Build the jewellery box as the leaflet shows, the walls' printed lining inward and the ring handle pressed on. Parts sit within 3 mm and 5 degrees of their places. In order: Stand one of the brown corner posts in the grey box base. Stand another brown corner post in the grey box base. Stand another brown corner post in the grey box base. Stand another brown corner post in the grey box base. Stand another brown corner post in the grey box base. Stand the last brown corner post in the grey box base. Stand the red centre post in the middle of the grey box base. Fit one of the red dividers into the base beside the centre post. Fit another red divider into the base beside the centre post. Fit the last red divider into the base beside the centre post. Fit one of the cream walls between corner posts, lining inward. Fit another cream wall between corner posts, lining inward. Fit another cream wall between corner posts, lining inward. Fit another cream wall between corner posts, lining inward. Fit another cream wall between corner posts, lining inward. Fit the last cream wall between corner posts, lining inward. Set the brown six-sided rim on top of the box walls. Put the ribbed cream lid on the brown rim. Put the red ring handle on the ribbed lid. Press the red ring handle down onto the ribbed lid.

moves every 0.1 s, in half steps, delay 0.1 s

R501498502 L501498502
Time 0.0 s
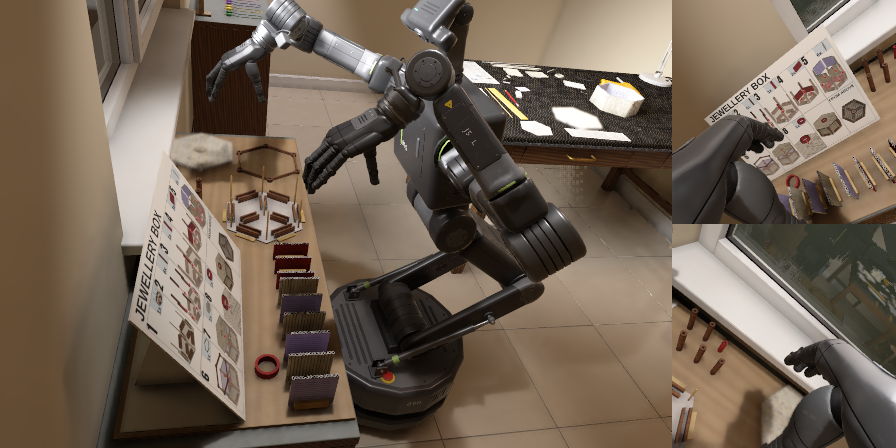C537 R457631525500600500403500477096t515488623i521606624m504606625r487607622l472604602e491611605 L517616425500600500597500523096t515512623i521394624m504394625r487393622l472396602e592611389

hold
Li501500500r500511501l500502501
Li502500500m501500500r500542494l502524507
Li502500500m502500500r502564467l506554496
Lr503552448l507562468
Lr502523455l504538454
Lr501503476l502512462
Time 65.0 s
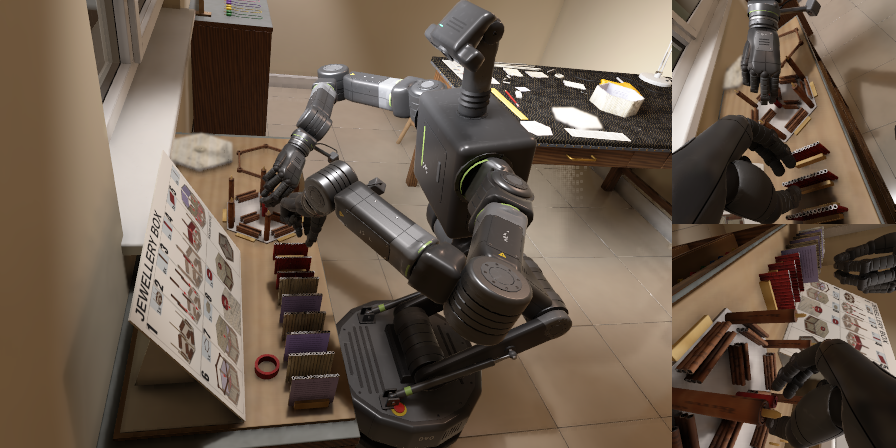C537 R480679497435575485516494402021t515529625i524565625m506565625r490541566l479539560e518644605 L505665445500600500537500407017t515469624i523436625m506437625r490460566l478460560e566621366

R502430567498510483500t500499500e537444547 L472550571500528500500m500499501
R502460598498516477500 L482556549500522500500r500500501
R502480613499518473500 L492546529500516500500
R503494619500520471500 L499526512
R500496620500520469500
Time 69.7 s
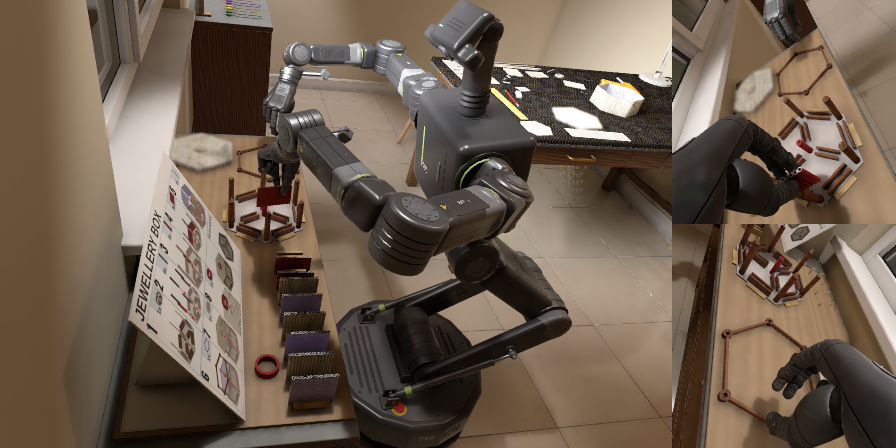C537 R482678580500600500465500406021t515529624i524565625m506565625r490541566l479539560e560629632 L488657477500600500542500409002t515462625i524446626m507445625r490459559l479460554e538611388

L449582557501470502500r499499499l500500499e454508560
L467586539501474502500
L480572521501482502500
L491546512501488502500
L497520503
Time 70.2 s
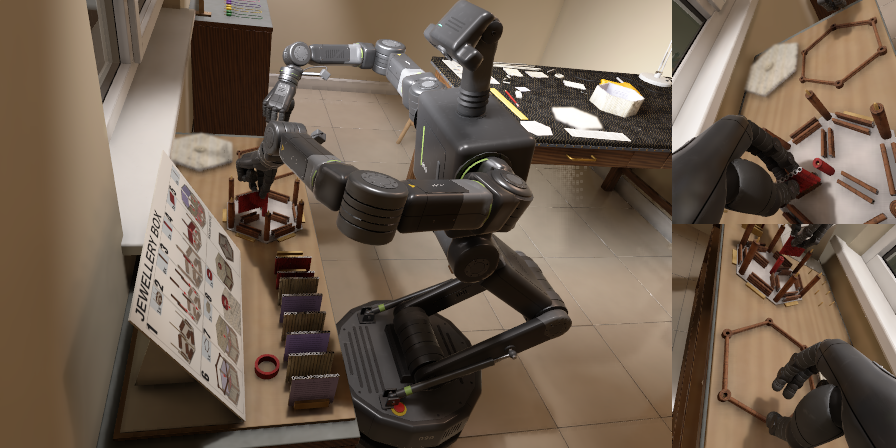C537 R482678580500600500465500406021t515529624i524565625m506565625r490541566l479539560e560629632 L477673490500600499562500421002t515462625i524445626m507445625r490459558l479459553e527613401

hold
hold
L502500499
L500504500
L498506501502500499500
L496508501504498499500
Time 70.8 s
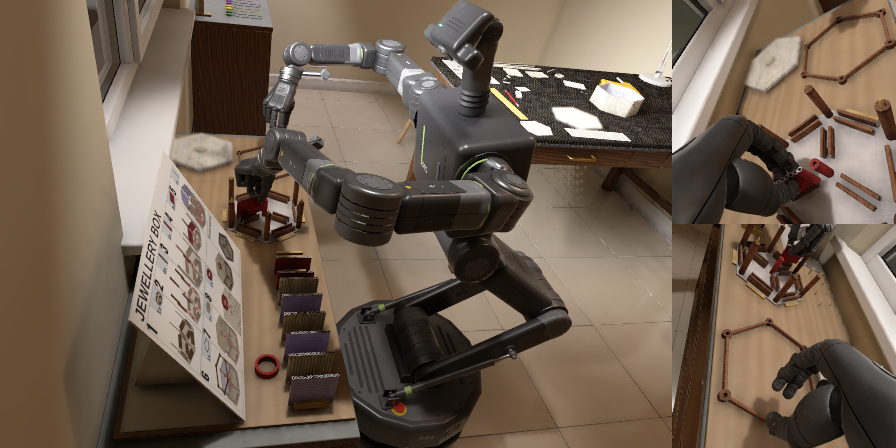C537 R482678580500600500465500406021t515529624i524565625m506565625r490541566l479539560e560629632 L476677491500600500564500423002t515462625i524445626m507445625r490459558l478459553e526615402

L495506503504498499500
L495506505
L496506505
L499508504
L502510501
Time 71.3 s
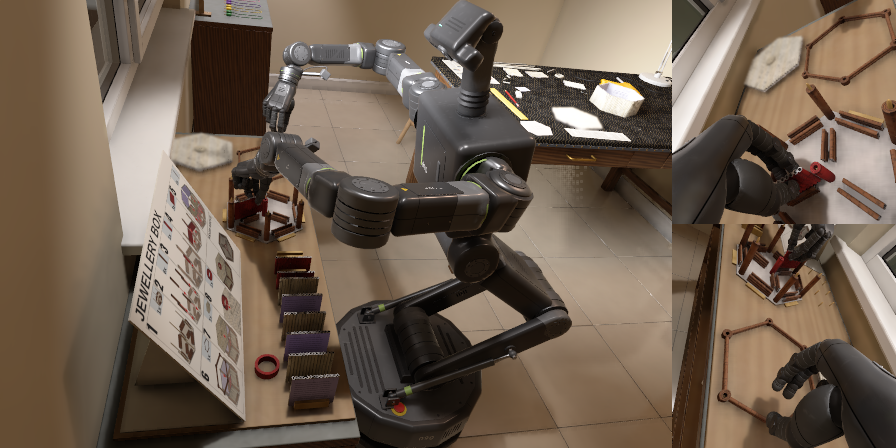C537 R482678580500600500465500406021t515529624i524565625m506565625r490541566l479539560e560629632 L474679492500600502564501424002t515462625i524445626m507445625r490459558l478459553e525617403

L502510499
L502508499
hold
hold
hold
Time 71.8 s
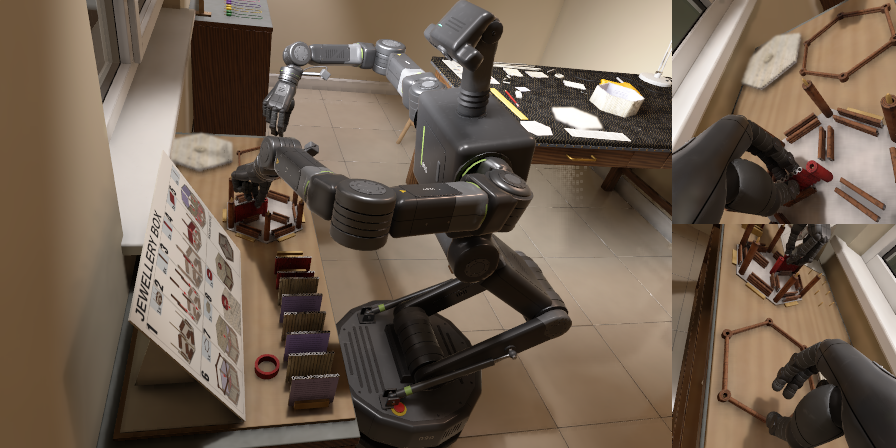C537 R482678580500600500465500406021t515529624i524565625m506565625r490541566l479539560e560629632 L474681492500600502564501424002t515463625i524445626m507445625r490459558l478459553e525618404

L502504499
L502510499t502493498i499504498m500503499
L502512499t501498500i500501500m500501500
L501508498t500501500i500499500m500499500
Lt500501500i500499500m500499500
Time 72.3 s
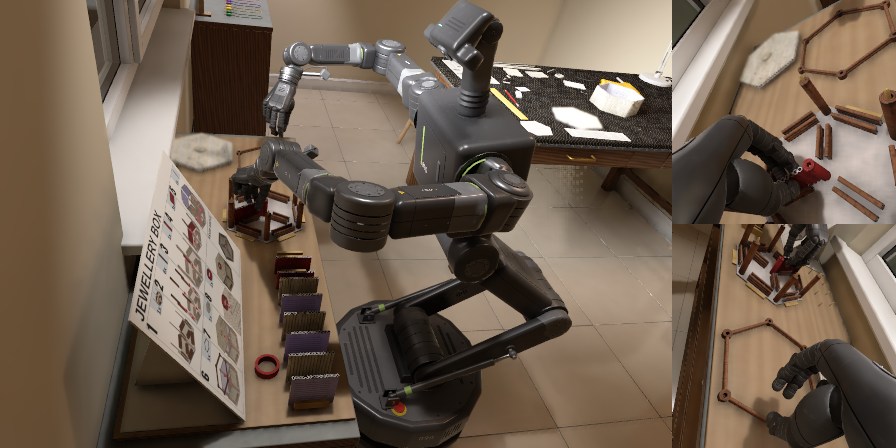C537 R482678580500600500465500406021t515529624i524565625m506565625r490541566l479539560e560629632 L474683492500600502564501424004t515463625i524445626m507444626r490459558l478459553e525619404

Lt500502500i500498500m500498500
Lt500502500i500497500m500497500
Lt500505500i499493500m500494500r500500501l500500501
Lt500508499i499490499m500491499r500500503l500501504
Lt500506499i500492499r500500504
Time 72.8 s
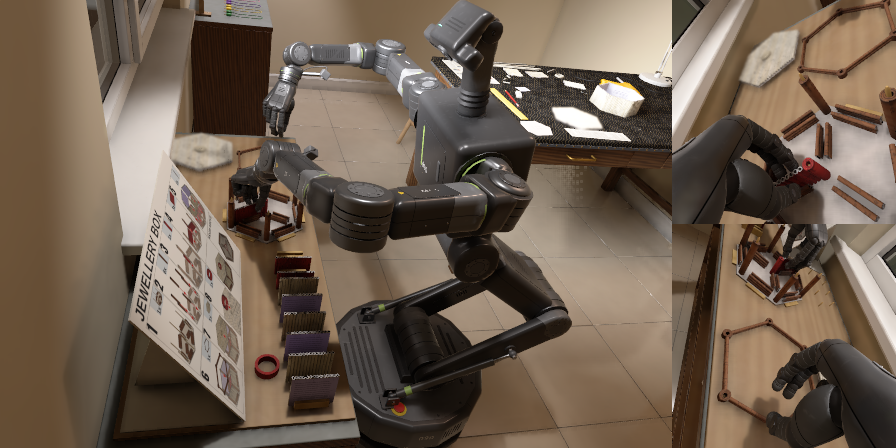C537 R482678580500600500465500406021t515529624i524565625m506565625r490541566l479539560e560629632 L474684492500600502564501424013t515467625i524440626m507439626r490459559l478459553e525619404

L502498499m500496500r500500504l500500503
Li500499500r500499503l500500502
L502488499t500497500i500501500r500501504l501501503
L502468499t500493499i499503499m499502499r500501501l501501501e501482502
L503440497t500499500i500501500m500501500r500501502l501500502e507466498
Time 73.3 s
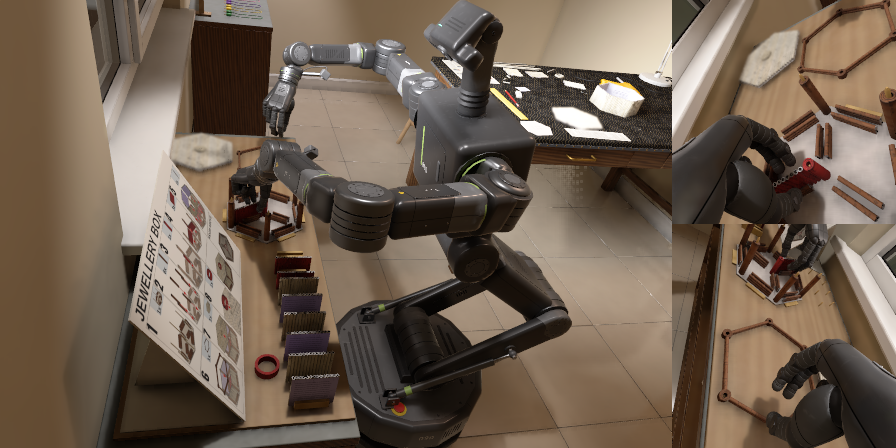C537 R482678580500600500465500406021t515529624i524565625m506565625r490541566l479539560e560629632 L474683492500600502564501424022t515471624i524434625m507434625r490459565l478461559e525619404

L505416495t500497499i500502499m500503499r500501500l501500500e512456493
L518420474500508500500t500502501i500500501m500501501r500500501l500500501e521468475
L540448438500520500500t500499500i499500500m500501500e539494440
L556478408500530500500t500496499i500502500m500502499r500499498l500500498e557514414
L566496394498534499500t500501500i500501500m500501500r500500501l501500500e567526408
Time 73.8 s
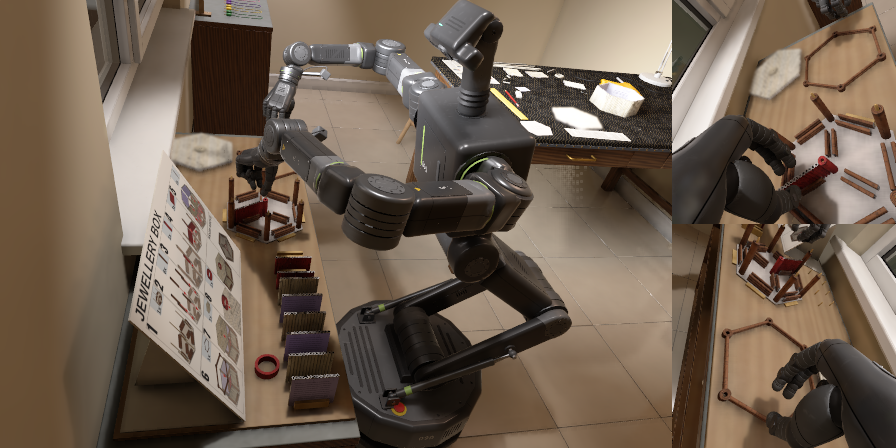C537 R482678580500600500465500406021t515529624i524565625m506565625r490541566l479539560e560629632 L480668482500600502556501417016t515467624i523436625m506437625r490460565l478461559e533613393

L568500394498536501500r500500501e571530416
L568508394498536499500l500500501e576532421
L565518398498536499500
L562532401498536499500
L552538417498532499500
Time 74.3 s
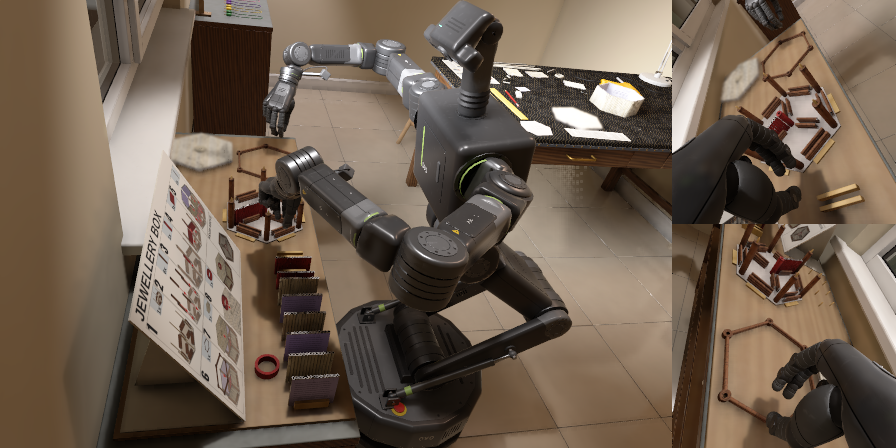C537 R482678580500600500465500406021t515529624i524565625m506565625r490541566l479539560e560629632 L496671457499600501528501404018t515469624i523436625m506437625r490460566l479461559e551622374

L539538440498524499500
L524526465498516499500
L511512484
hold
hold
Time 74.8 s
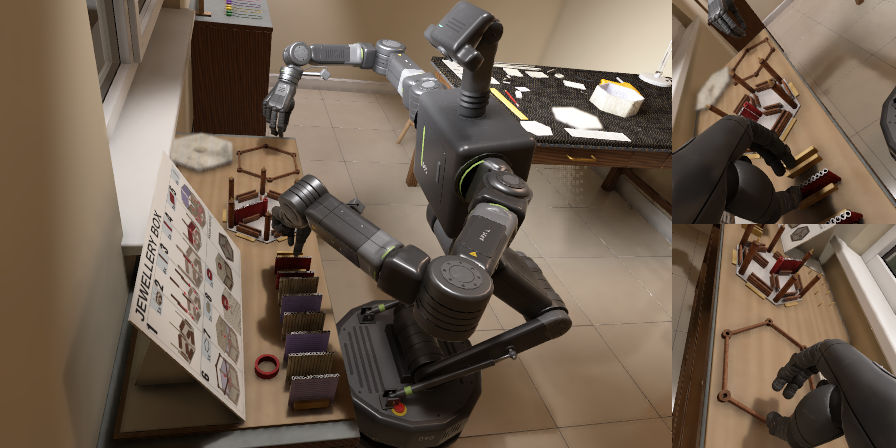C537 R482678580500600500465500406021t515529624i524565625m506565625r490541566l479539560e559629632 L501676448499600500516500401018t515469624i523436625m506437625r490460566l478461559e557626370

hold
L502516499t500498500i500503500m500503500
L501532498t500496500i500505500m500505500e500506500
L501542496i500505500m500505500
L499536496t500496500i500505500m500505500
L503526497501498498500t500497500i500505500m500505500
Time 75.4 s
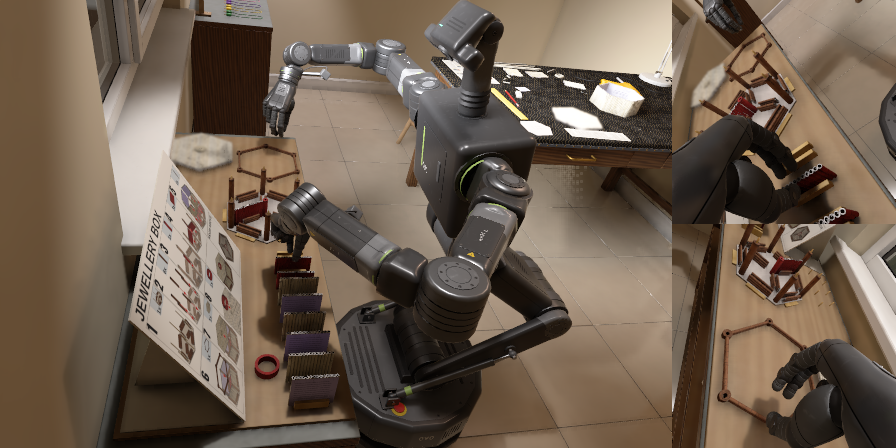C537 R482678580500600500465500406021t515529624i524565625m506565625r490541566l479539560e560629632 L501682448500600500516500401010t515466624i523441625m506442625r490460566l478461559e557628370

L501510498t500497500i500505500m500505500
Lt500497501i500506500m500506500
Lt500499499i500501499m500501499
Lt500494498i499502499m499502498r500500498l500500498
Lt501492497r500500497l501500497
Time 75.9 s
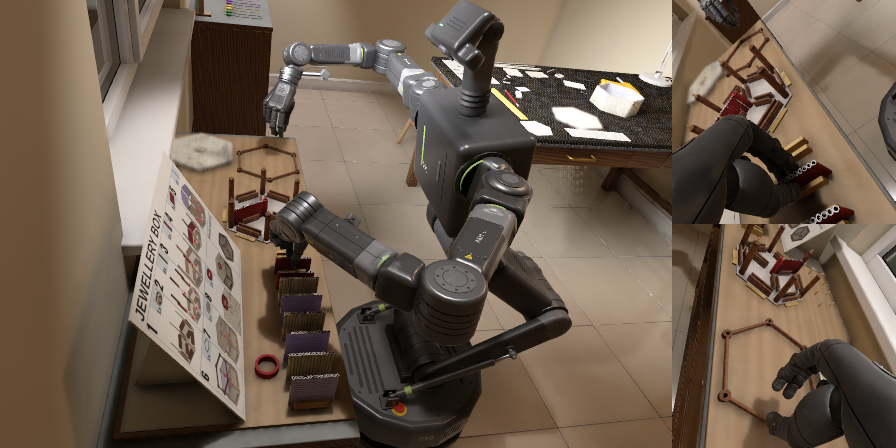C537 R482678580500600500465500406021t515529624i524565625m506565625r490541566l479539560e560629632 L501685448501600500517500402004t515465625i524447626m507447626r490460566l478461559e557629370

Lt501492498i500503499m500504499
L502486499i500504499r500500497l501499497
L502468499r500500497
L500446508500492500500l500500498
L493430525500476500500m499504498r500499497l500499498
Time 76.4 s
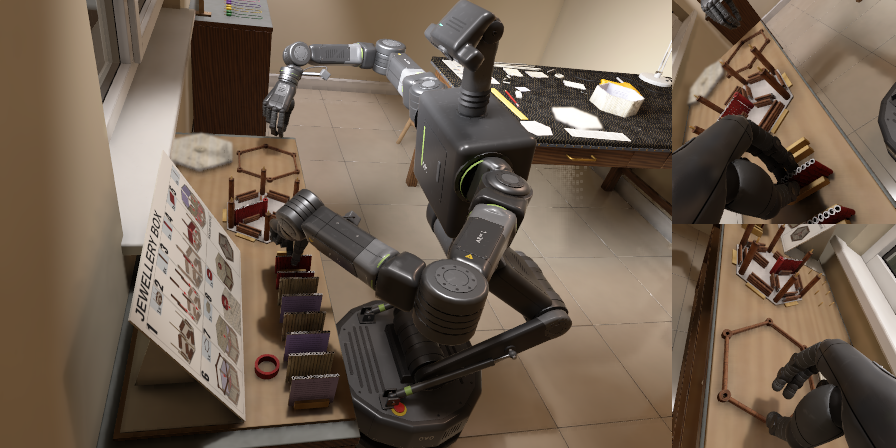C537 R482678580500600500465500406021t515529624i524565625m506565625r490541566l479539560e560629632 L501681448501600500518500402003t515464624i524446626m507446626r490460561l479460555e557627370

L487420546500458500500e487450509
L482420559500444500500e476438520
L480428567502438501500e466434532
L478436573502436501500
L477448577502436501500
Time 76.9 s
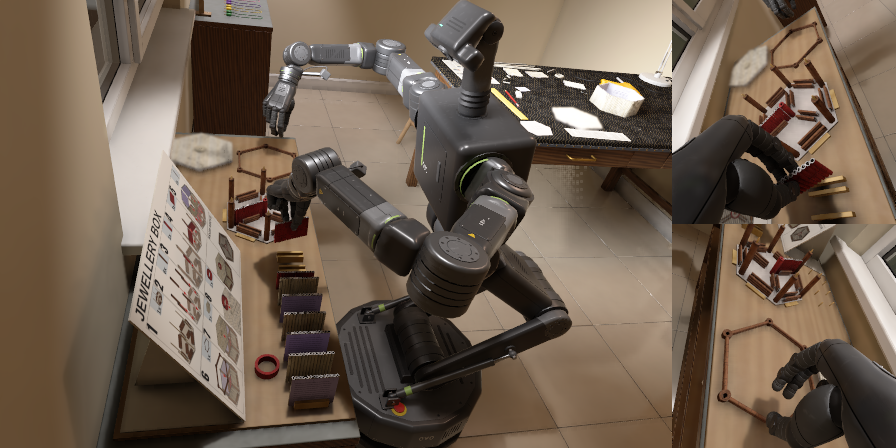C537 R482677580500600500465500406021t515529624i524565625m506565625r490541566l479539560e560629632 L497665459501600500550499414003t515464624i524446626m506446626r490459559l479459553e553616374

L475460582500436500500
L474472588500436500500
L473482592502434501500e429438607
L470490595502434501500
L469494597502434501500
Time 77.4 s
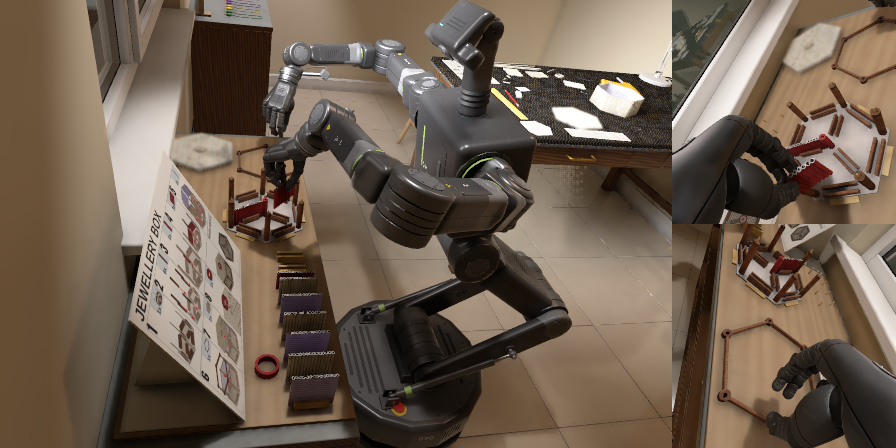C537 R482678580500600500465500406021t515529624i524565625m506565625r490541566l479539560e559629632 L490657480501600500587499452003t515464624i524446626m506446626r490459559l479459553e538601393

L469498597500436500500
L470502595499436502500e452476651
L474518586501442502500e463490641
L481540568502454501500e469516612
L488560542502470501500e466552572
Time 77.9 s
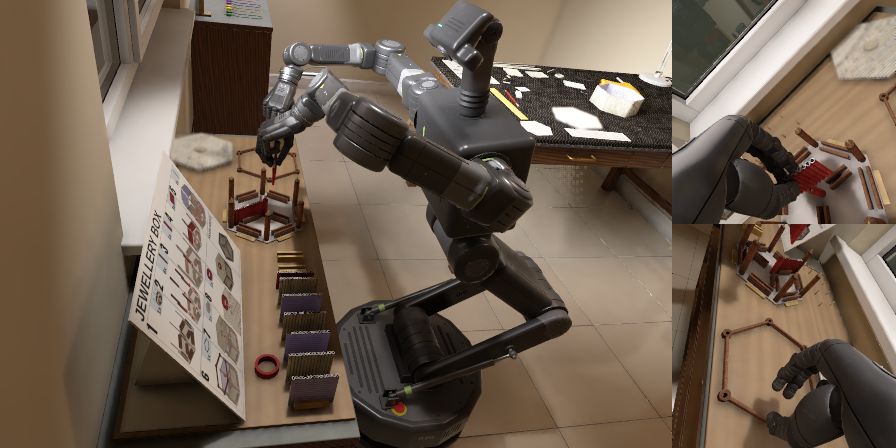C537 R482678580500600500465500406021t515529624i524565625m506565625r490541566l479539560e559629632 L482658503500600500600500504003t515464624i524446626m506446626r490459559l479459553e525593427

L495574517e464584532
L499572504e471584509
L502562499500500500500e481566501
L504544499e488544505
Le495522505
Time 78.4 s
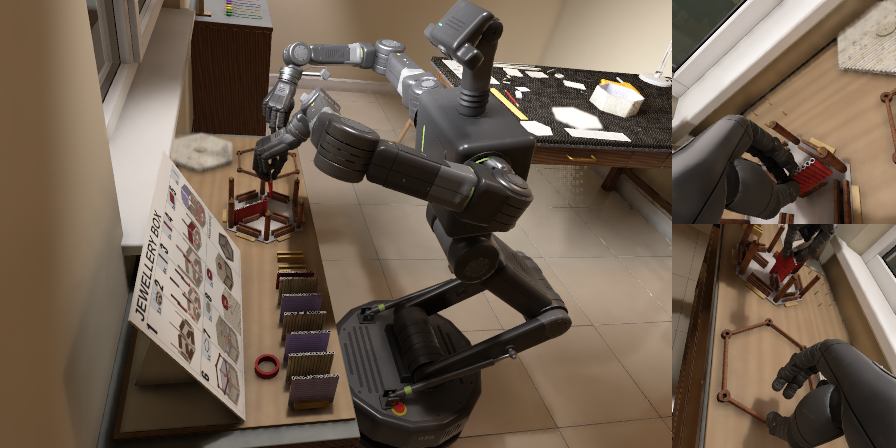C537 R482678580500600500465500406021t515529624i524565625m506565625r490541566l479539560e559629632 L480674509501600501599499517003t515464624i524446626m506446626r490459559l479459553e518609436

hold
hold
hold
L501500496
L497502497499502502500
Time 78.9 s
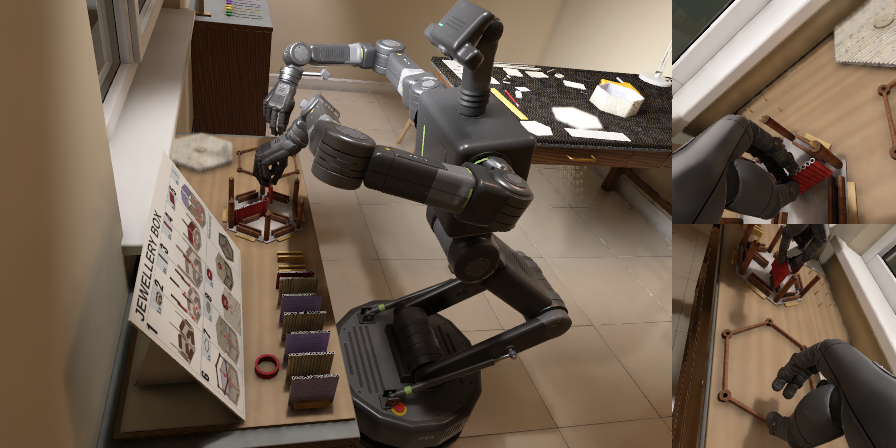C537 R482678580500600500465500406021t515529624i524565625m506565625r490541566l479539560e560629632 L481677509501600500599499517003t515464624i524446626m506446626r490459559l479459553e517612436

L495504496499502504500
L493504496500504506500
L495504495500504506500
L493504494
L493504496499502504500
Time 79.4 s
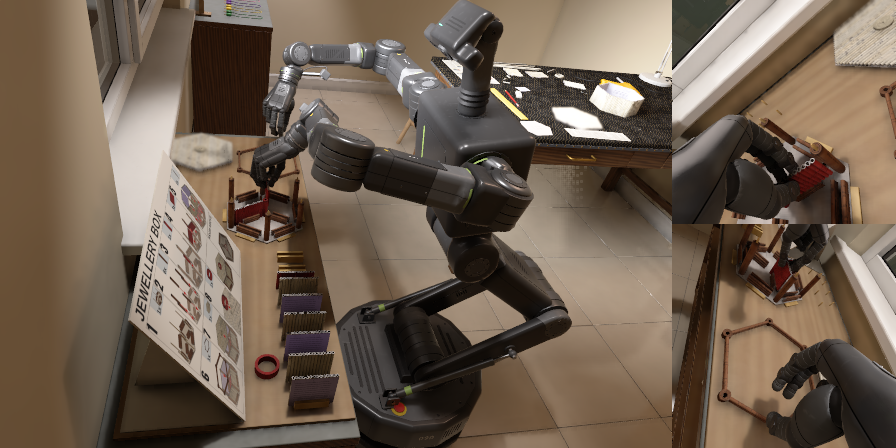C537 R482678580500600500465500406021t515529624i524565625m506565625r490541566l479539560e560629632 L479678509497600500599503514003t515464624i524446626m506446626r490459559l479459553e517612435

L493504496499500502500
L497506497
L499510498
L501512498
L502508501
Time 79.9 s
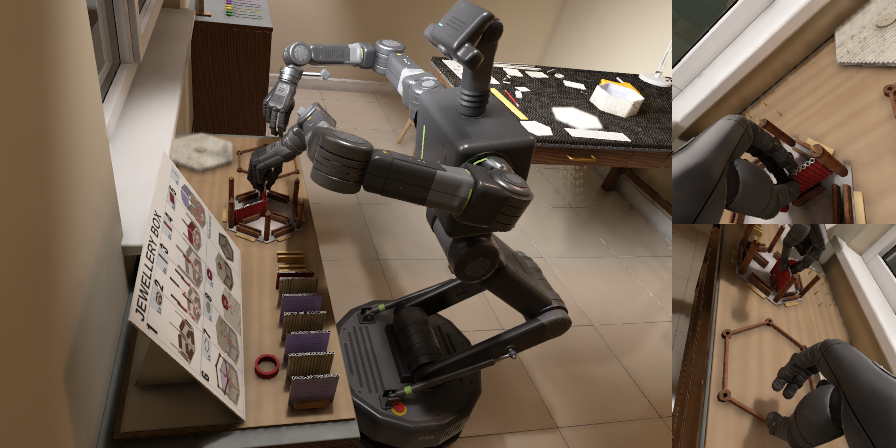C537 R482678580500600500465500406021t515529624i524565625m506565625r490541566l479539560e560629632 L477680508496600500599504514003t515464624i524446626m506446626r490459559l479459553e517614435

hold
L502498499
hold
hold
L502506499
L502512499t500495499m500502499r500499499
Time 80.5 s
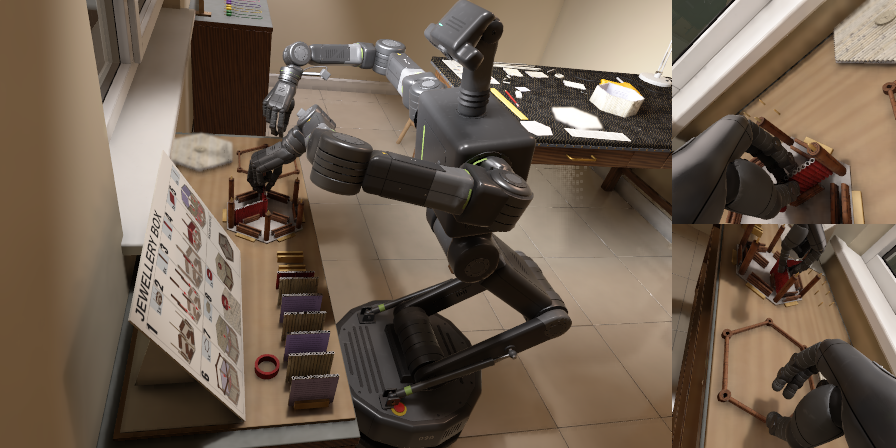C537 R482678580500600500465500406021t515529624i524565625m506565625r490541566l479539560e560629632 L477681508496600500599504514003t515464624i524446626m506446626r490459559l479459553e517615435

L502512499t500498500i500501500m500501500r500500499
L502506499t500501500i500499500m500499500r500501500
L502502499i500498500m500499500r500501500
Lt500502500i500498500m500498500
Lt500502500i500497500m500497500
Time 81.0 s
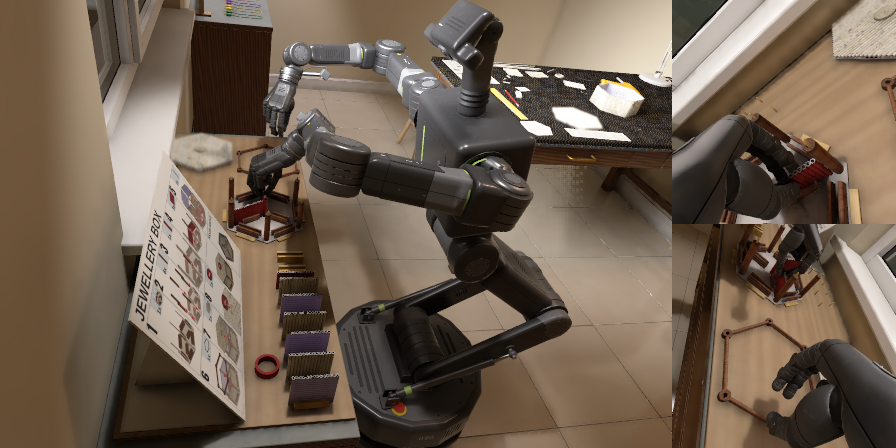C537 R482678580500600500465500406021t515529624i524565625m506565625r490541566l479539560e560629632 L477684508496600500599504514006t515465625i524445626m506445626r490459559l479459553e516616435

Lt500506500i500493500m500493500r500500501l500500501
Lt500508500i500490500m500490500r500500502
Lt500505500r500502503l500501502
Lr500502503
Lr500501503l500500502
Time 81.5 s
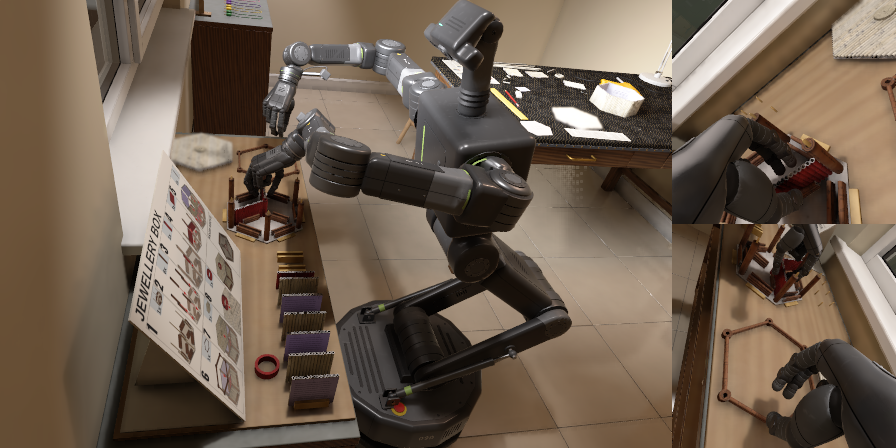C537 R482678580500600500465500406021t515529624i524565625m506565625r490541566l479539560e560629632 L477684508496600500599504514023t515473625i524434626m506434626r491461562l478460555e516616435

L502488499t500497499i500503499m500502499l500500502
L502470499m500503499r500500502
L501444498t500497500r500500502l500500502
L501420496500502500500e510454494
L510422478500512500500r500499502l501501502
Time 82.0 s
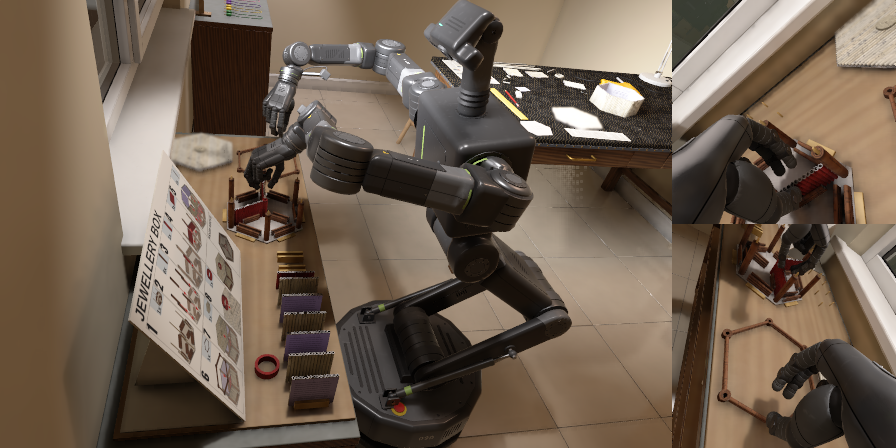C537 R482678580500600500465500406021t515529624i524565625m506565625r490541566l479539560e560629632 L477677508496600500599504514018t515470624i524437625m506437625r491461565l478460558e517614435

L522444444500532500500
L532474413499550498500
L536488398499560498500e547502353
L539496395499562498500e561510353
L541498395500564500500e576514359
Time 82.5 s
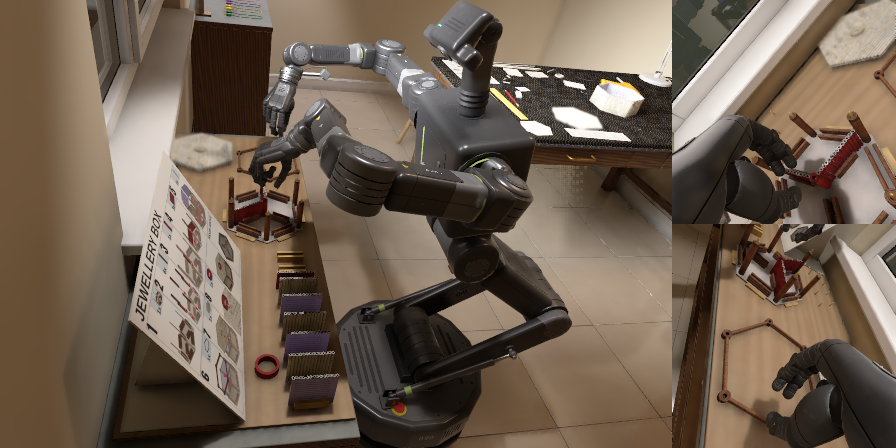C537 R482678580500600500465500406021t515529624i524565625m506565625r490541566l479539560e559629632 L483668491497600500598503480018t515469625i524437625m506437625r491460566l479461559e523608412

L541498395500564500500e588518369
L541498395499564498500
L539500395499564498500
L537502394499564498500
L537508396498564499500
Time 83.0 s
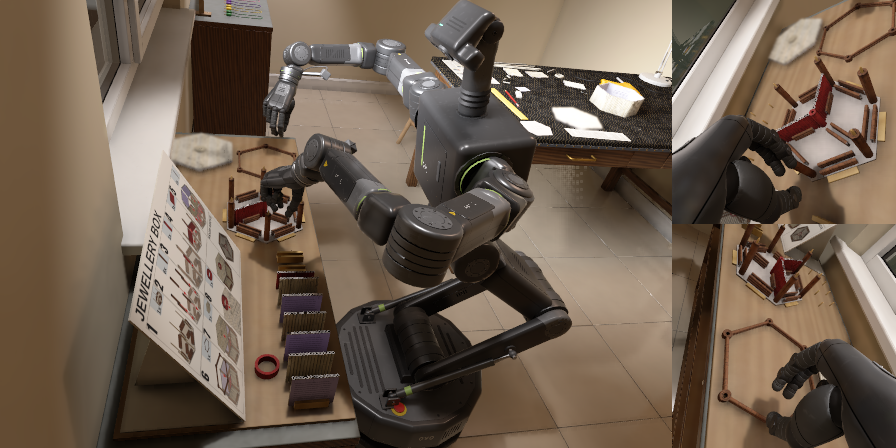C537 R482678580500600500465500406021t515529624i524565625m506565625r490541566l479539560e560629632 L493668466498600501574502432018t515469625i524437625m506437625r491460566l479461559e544612381

L536514398498564499500
L537524404498562499500
L533532410499560498500
L529534425499552498500
L521528446498538499500e519514491
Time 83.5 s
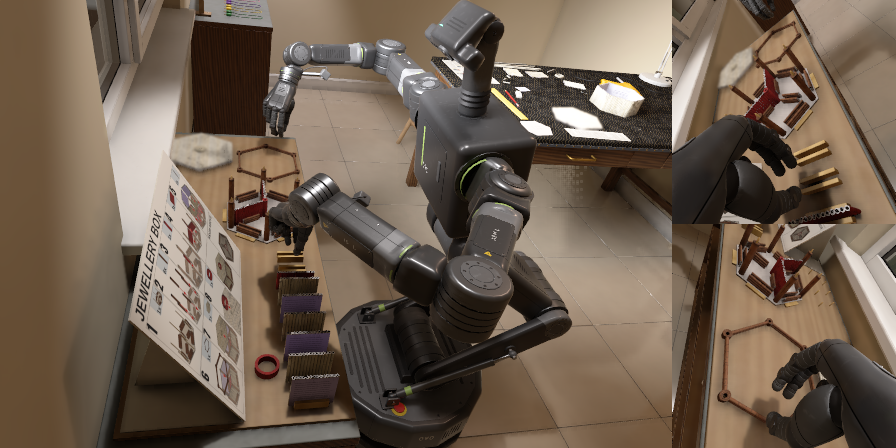C537 R482678580500600500465500406021t515529624i524565625m506565625r490541566l479539560e559629632 L501673442500600501531501405018t515469625i524437625m506437625r491460566l479461559e563623368

L513516468498524499500
hold
L503500497
hold
hold
L501514498t500495500i499504500m500505500
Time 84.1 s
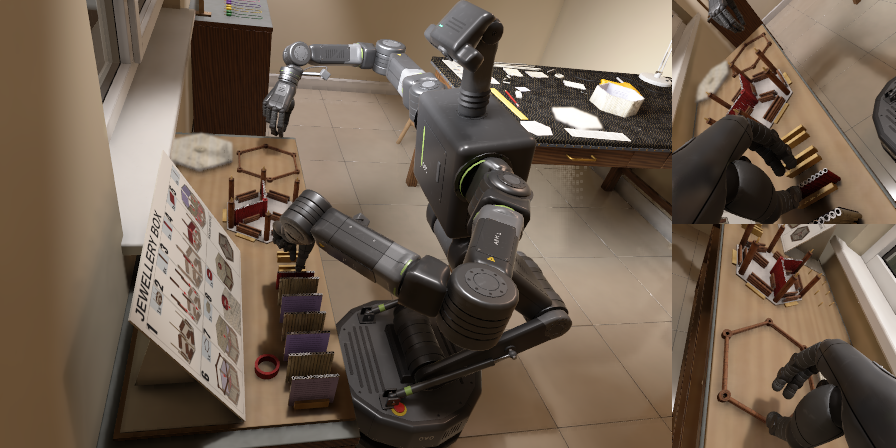C537 R482678580500600500465500406021t515529624i524565625m506565625r490541566l479539560e559629632 L503676437500600500517500401018t515469625i524437625m506437625r491460566l479461559e565625366

L501532498
L501542496t500495500i500504500m500505500
L501538496499500502500t500495500i500504500m500505500
L501524498t500495500i500504500m500505500
L502510499t500495500i500504500m500505500
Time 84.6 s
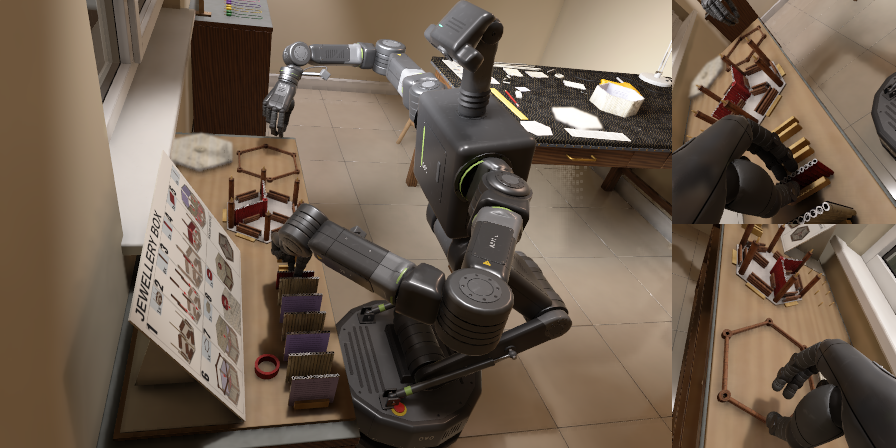C537 R482678580500600500465500406021t515529624i524565625m506565625r490541566l479539560e559629632 L502684436500600500517500401005t515463625i524442625m506443625r491460566l479461559e565628366

Lt500500499i500504500m500500499
Lt500496499i500499500m500502499
Lt501491497i499501499m500503498r499499499l500500499
Lt501489497m500504499r500500497l500500497
Li499503499
